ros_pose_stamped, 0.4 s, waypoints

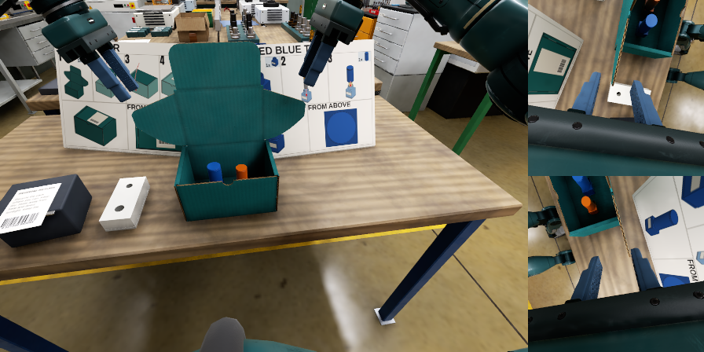R 576 -164 257, 2 35 -94, 100 -7 -1, 41. L 592 182 242, 0 -35 -94, -100 2 0, 42. Base. Camera 113 -12 407, 75 -11 -65, -14 -99 0
right_pose: {position: {x: 0.5762, y: -0.1641, z: 0.2571}, orientation: {x: -0.719, y: -0.672, z: -0.126, w: 0.123}}
right_gripper: {position: 0.0408}
left_pose: {position: {x: 0.5922, y: 0.1821, z: 0.2417}, orientation: {x: 0.690, y: -0.702, z: 0.126, w: 0.125}}
left_gripper: {position: 0.0416}
base: {forward: 0.0000, left: 0.0000, turn_left: 0.000}

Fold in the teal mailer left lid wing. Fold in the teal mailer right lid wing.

right_pose: {position: {x: 0.5921, y: -0.1663, z: 0.2431}, orientation: {x: -0.697, y: -0.697, z: -0.119, w: 0.121}}
left_pose: {position: {x: 0.5923, y: 0.1823, z: 0.2407}, orientation: {x: 0.694, y: -0.698, z: 0.127, w: 0.126}}
base: {forward: 0.0005, left: 0.0003, turn_left: 0.000}
